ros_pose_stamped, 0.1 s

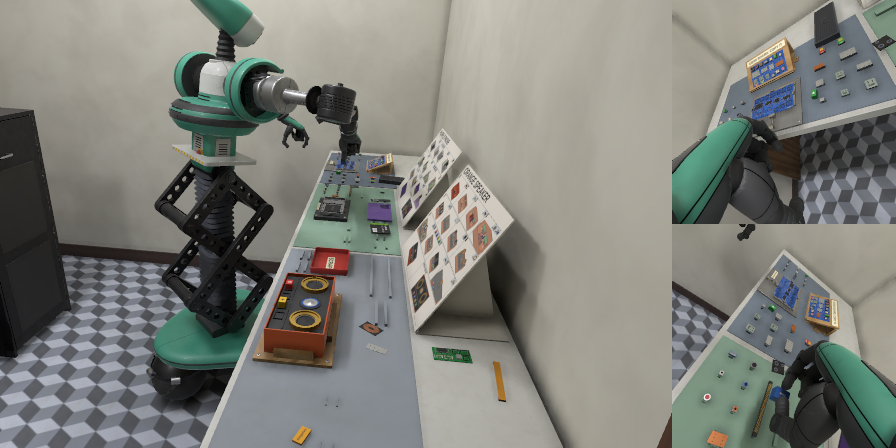R 406 -211 930, 0 0 -100, 77 64 0, 3, tips 18 34 106, 19 58 108, 7 45 62, -10 42 56, -22 42 51. L 445 167 912, -1 0 -100, -93 36 1, 39, tips 15 -9 117, 15 -84 119, 6 -43 74, -10 -40 66, -21 -39 60. Base. Camera -709 -1466 1347, 61 70 -37, 77 -64 5
right_pose: {position: {x: 0.4060, y: -0.2107, z: 0.9298}, orientation: {x: -0.423, y: -0.906, z: 0.000, w: 0.003}}
right_gripper: {position: 0.0030}
right_thumb: {thumb_x: 0.0176, thumb_y: 0.0335, thumb_z: 0.1063}
right_index: {index_x: 0.0187, index_y: 0.0581, index_z: 0.1081}
right_middle: {middle_x: 0.0067, middle_y: 0.0449, middle_z: 0.0623}
right_ring: {ring_x: -0.0100, ring_y: 0.0421, ring_z: 0.0562}
right_little: {little_x: -0.0220, little_y: 0.0420, little_z: 0.0511}
left_pose: {position: {x: 0.4455, y: 0.1672, z: 0.9121}, orientation: {x: 0.565, y: -0.825, z: -0.002, w: 0.003}}
left_gripper: {position: 0.0395}
left_thumb: {thumb_x: 0.0155, thumb_y: -0.0094, thumb_z: 0.1173}
left_index: {index_x: 0.0150, index_y: -0.0842, index_z: 0.1191}
left_middle: {middle_x: 0.0063, middle_y: -0.0435, middle_z: 0.0738}
left_ring: {ring_x: -0.0096, ring_y: -0.0402, ring_z: 0.0658}
left_little: {little_x: -0.0215, little_y: -0.0387, little_z: 0.0596}
base: {forward: 0.0000, left: 0.0000, turn_left: 0.000}

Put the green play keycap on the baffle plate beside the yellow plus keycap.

right_pose: {position: {x: 0.4057, y: -0.2106, z: 0.9302}, orientation: {x: -0.423, y: -0.906, z: 0.000, w: 0.003}}
right_gripper: {position: 0.0000}
right_thumb: {thumb_x: 0.0176, thumb_y: 0.0372, thumb_z: 0.1041}
right_index: {index_x: 0.0194, index_y: 0.0534, index_z: 0.1056}
right_middle: {middle_x: 0.0067, middle_y: 0.0450, middle_z: 0.0622}
right_ring: {ring_x: -0.0105, ring_y: 0.0415, ring_z: 0.0567}
right_little: {little_x: -0.0216, little_y: 0.0420, little_z: 0.0512}
left_pose: {position: {x: 0.4726, y: 0.1367, z: 0.9013}, orientation: {x: 0.651, y: -0.759, z: -0.001, w: 0.000}}
left_gripper: {position: 0.0264}
left_thumb: {thumb_x: 0.0167, thumb_y: -0.0199, thumb_z: 0.1067}
left_index: {index_x: 0.0166, index_y: -0.0737, index_z: 0.1079}
left_middle: {middle_x: 0.0063, middle_y: -0.0435, middle_z: 0.0739}
left_ring: {ring_x: -0.0096, ring_y: -0.0402, ring_z: 0.0659}
left_little: {little_x: -0.0210, little_y: -0.0388, little_z: 0.0591}
base: {forward: 0.0000, left: 0.0001, turn_left: 0.000}
